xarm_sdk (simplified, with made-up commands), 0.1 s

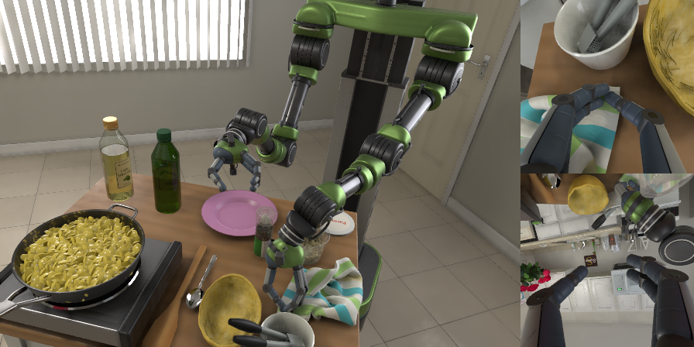R 772 -138 230, 76 60 -24, -61 79 6, 55, tips 0 -37 145, 12 35 147, -12 35 147. L 876 50 24, 53 31 -79, 19 -95 -25, 0, tips 0 5 142, 12 -6 145, -12 -12 145. Camera 1449 206 725, -79 -34 -52, -43 90 7
right.set_servo_cartesian([771.5, -137.9, 229.6, 167.2, 75.5, -154.9])
right.set_gripper_position(370)
right.move_thumb(0.0, -36.7, 145.5)
right.move_index(11.5, 35.3, 146.9)
right.move_middle(-11.5, 35.3, 146.9)
left.set_servo_cartesian([876.1, 50.3, 23.7, -162.2, -34.4, 1.0])
left.set_gripper_position(0)
left.move_thumb(0.0, 5.4, 142.3)
left.move_index(11.5, -5.8, 144.6)
left.move_middle(-11.5, -12.0, 145.0)

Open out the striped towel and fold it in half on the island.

right.set_servo_cartesian([771.0, -137.7, 230.0, 167.3, 75.5, -154.7])
right.set_gripper_position(374)
right.move_thumb(0.0, -37.5, 145.7)
right.move_index(11.5, 36.1, 147.2)
right.move_middle(-11.5, 36.1, 147.2)
left.set_servo_cartesian([876.2, 51.5, 32.6, -161.7, -34.7, 0.0])
left.set_gripper_position(192)
left.move_thumb(0.0, 23.2, 145.6)
left.move_index(11.5, -21.6, 146.2)
left.move_middle(-11.5, -23.1, 146.6)
